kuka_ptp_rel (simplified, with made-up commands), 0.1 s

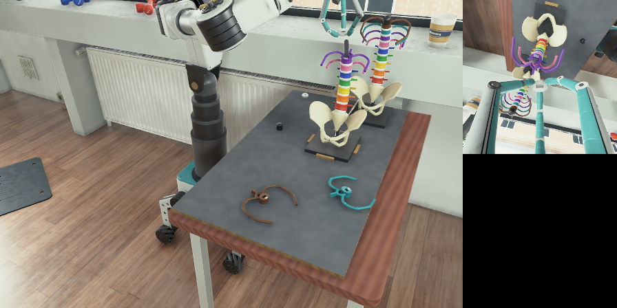R joints 103 39 -71 89 -70 91 73, 546 -24 1134, 5 45 -89, -95 29 9, 27, tips 0 -20 199, 17 10 199, -17 10 199. Torso joints 287. Base. Camera 824 -1169 1451, -43 71 -55, 87 50 -4

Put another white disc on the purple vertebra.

PTP_REL {A1 -0.47, A2 1.01, A3 0.61, A4 -2.09, A5 1.27, A6 1.12, A7 -0.47}
GRIP(12.1)
